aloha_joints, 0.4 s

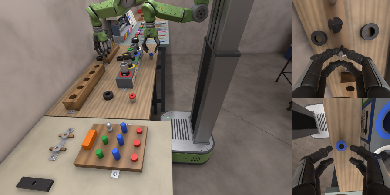R joints -11 -46 39 113 130 134 146, 278 -162 920, 0 0 -100, 100 -9 0, 44, tips 18 -30 146, 18 30 146, -18 30 146, -18 -30 146. L joints -29 44 22 15 28 -94 43, 606 -95 930, 5 -3 -100, -97 24 -6, 5, tips 18 10 146, 18 -11 146, -18 -6 145, -18 6 146. Torso joints 827. Base. Camera 191 821 1304, 12 -76 -64, -99 -10 -7
[-0.508, 0.775, 0.392, 0.263, 0.489, -1.634, 0.757, 0.04, 0.018, 0.010, 0.146, 0.018, -0.011, 0.146, -0.018, -0.006, 0.145, -0.018, 0.006, 0.146, -0.185, -0.795, 0.672, 1.967, 2.277, 2.333, 2.554, 0.35, 0.018, -0.030, 0.146, 0.018, 0.030, 0.146, -0.018, 0.030, 0.146, -0.018, -0.030, 0.146, 0.827, 0.000, 0.000, 0.000]

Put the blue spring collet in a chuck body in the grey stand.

[-0.503, 0.579, 0.702, 0.343, 0.605, -1.892, 0.877, 0.00, 0.018, 0.002, 0.143, 0.018, 0.003, 0.141, -0.018, 0.005, 0.141, -0.018, -0.005, 0.141, -0.187, -0.746, 0.582, 1.970, 2.321, 2.266, 2.599, 0.24, 0.018, -0.026, 0.146, 0.018, 0.026, 0.146, -0.018, 0.026, 0.146, -0.018, -0.026, 0.146, 0.826, 0.000, 0.000, 0.000]
